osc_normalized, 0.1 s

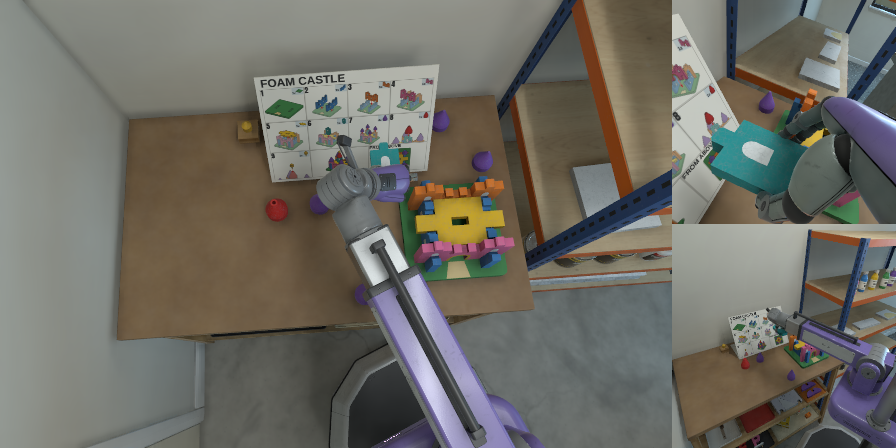R 633 -136 1038, 35 -15 -93, -38 -92 0, 59, tips 15 10 122, 24 84 123, 6 84 123, -8 29 64, -17 31 56. Base. Camera 328 139 2004, 25 -12 -96, -45 -89 0

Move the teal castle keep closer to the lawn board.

[-0.019, 0.069, -0.122, 0.000, 0.000, 0.000, 0.07, 0.000, 0.000, 0.000, 0.000, 0.000, 0.000, 0.000, 0.000, 0.000, 0.000, 0.000, 0.000, 0.000, 0.000, 0.000, 0.000, 0.000, 0.000]
